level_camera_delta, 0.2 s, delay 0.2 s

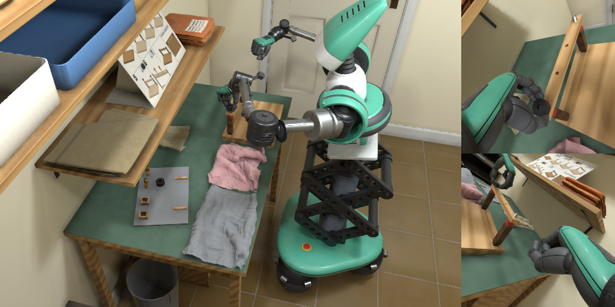R 132 1123 1913, -40 86 -32, -68 -51 -53, 0, tips 35 65 102, 20 42 64, 5 40 64, -10 38 59, -22 37 55. L 5 1107 1512, -1 100 0, 53 0 -85, 30, tips 16 -23 125, 24 -67 125, 6 -69 125, -10 -42 57, -22 -41 52. Base. Camera 1286, 0 67 74, 100 0 0

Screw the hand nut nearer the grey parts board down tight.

R500500500t500500501i500500500m500500500r500499500l500500500 L499500500500537500485t500493498i500503499m500503499r500500500l501500500 B500500500
